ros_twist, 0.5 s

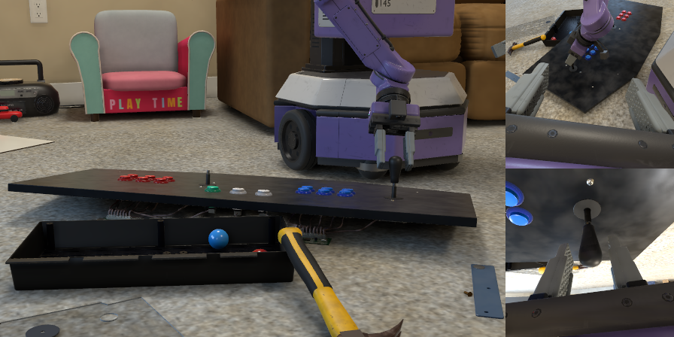R 495 -287 121, 55 -34 -76, 45 89 -8, 44. L 429 64 340, -7 -94 -32, -93 18 -33, 94. Camera 1527 -1070 389, -89 41 -22, 42 91 -1

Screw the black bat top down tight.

right_twist: {linear: {x: 0.007, y: -0.004, z: -0.012}, angular: {x: -0.03, y: 0.94, z: 1.04}}
right_gripper: {position: 0.044}
left_twist: {linear: {x: 0.000, y: 0.000, z: 0.000}, angular: {x: 0.00, y: 0.00, z: 0.00}}
left_gripper: {position: 0.094}
